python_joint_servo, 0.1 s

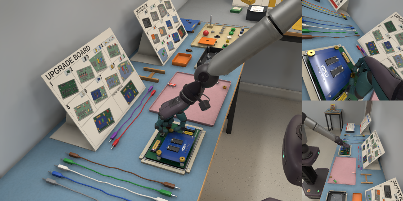R joints 0 21 13 113 23 12 -38, 522 141 29, -1 -1 -100, 88 47 -1, 11, tips 17 29 106, 18 65 108, 6 44 74, -10 40 66, -21 39 60. Torso joints 596. Base. Camera 276 859 693, 33 -75 -57, -92 -39 -3
arm.servo_j([-0.003, 0.369, 0.235, 1.971, 0.409, 0.212, -0.671])
arm.gripper.move(0.011)
arm.move_thumb(0.017, 0.029, 0.106)
arm.move_index(0.018, 0.065, 0.108)
arm.move_middle(0.006, 0.044, 0.074)
arm.move_ring(-0.010, 0.040, 0.066)
arm.move_little(-0.021, 0.039, 0.060)
torso.move(0.596)
base.move(0.000, 0.000, 0.000)

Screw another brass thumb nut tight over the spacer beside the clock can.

arm.servo_j([0.308, 0.468, 0.524, 1.884, 0.495, 0.399, -1.152])
arm.move_ring(-0.010, 0.040, 0.065)
arm.move_little(-0.021, 0.039, 0.059)
